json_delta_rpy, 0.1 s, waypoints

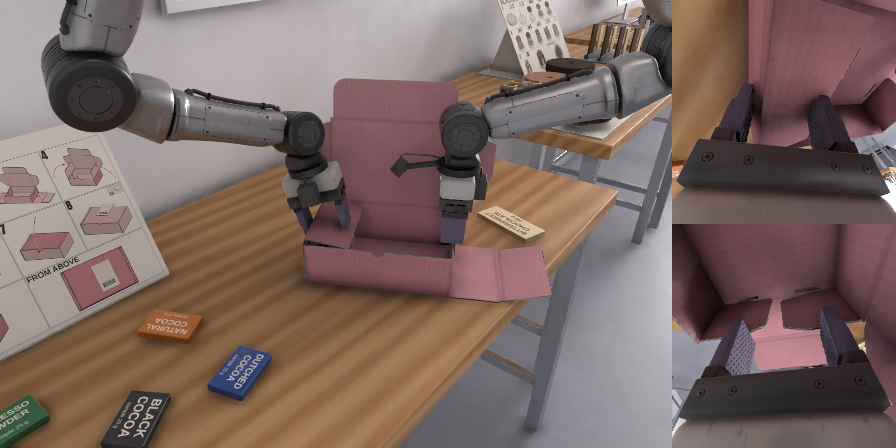R 77 -125 889, 0 0 -100, 88 -48 0, 71. L 169 76 880, -14 -24 -96, -46 -84 28, 59. Base. Camera -633 305 1351, 83 -25 -49, -30 -95 -1

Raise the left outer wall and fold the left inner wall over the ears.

{"right": {"position": {"x": 0.3, "y": -1.0, "z": -5.0}, "rotation": {"roll": -0.1, "pitch": 0.1, "yaw": 0.0}}, "left": {"position": {"x": -1.1, "y": -2.3, "z": -13.1}, "rotation": {"roll": 8.1, "pitch": -4.6, "yaw": -0.3}, "grip": 0.55}, "base": {"forward": 0.1, "left": -0.2, "turn_left": 0.0}}
